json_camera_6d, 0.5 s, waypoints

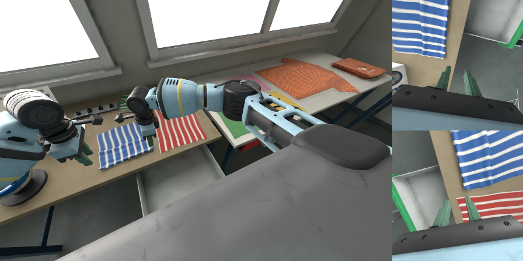R -204 42 576, -12 68 73, -42 -70 58, 35. L -365 90 441, -8 66 75, 41 71 -57, 32. Base. Head -25 50. Camera 1386, 0 -64 -77
{"right": {"position": [-0.204, 0.042, 0.576], "rotation": [-0.901, 0.233, -0.367, -0.417, -0.699, 0.580], "gripper": 0.035}, "left": {"position": [-0.365, 0.090, 0.441], "rotation": [0.907, -0.264, 0.329, 0.414, 0.706, -0.575], "gripper": 0.032}, "base": [0.000, 0.000, 0.000], "head": [-0.435, 0.874]}

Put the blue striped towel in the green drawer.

{"right": {"position": [-0.236, 0.075, 0.638], "rotation": [-0.903, 0.251, -0.347, -0.418, -0.700, 0.580], "gripper": 0.035}, "left": {"position": [-0.426, 0.146, 0.578], "rotation": [0.907, -0.261, 0.331, 0.414, 0.700, -0.582], "gripper": 0.032}, "base": [0.000, 0.000, 0.000], "head": [-0.433, 0.875]}
